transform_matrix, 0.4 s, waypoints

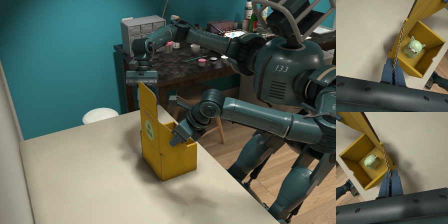R 593 -116 197, 26 45 -85, 87 -49 1, 2. L 587 124 182, 29 -52 -81, -87 -49 0, 2. Base. Camera 980 909 794, -37 -78 -50, -89 45 -3
right matrix: 0.416 0.871 0.260 0.593 0.745 -0.491 0.452 -0.116 0.521 0.006 -0.853 0.197; gripper: 0.002
left matrix: 0.395 -0.871 0.292 0.587 -0.701 -0.491 -0.516 0.124 0.593 0.000 -0.805 0.182; gripper: 0.002
base: 0.000 0.000 0.000

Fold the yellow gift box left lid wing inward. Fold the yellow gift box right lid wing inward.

right matrix: 0.623 0.679 0.388 0.580 0.583 -0.734 0.348 -0.106 0.521 0.010 -0.854 0.197; gripper: 0.000
left matrix: 0.593 -0.678 0.433 0.572 -0.546 -0.735 -0.403 0.112 0.592 0.003 -0.806 0.183; gripper: 0.000
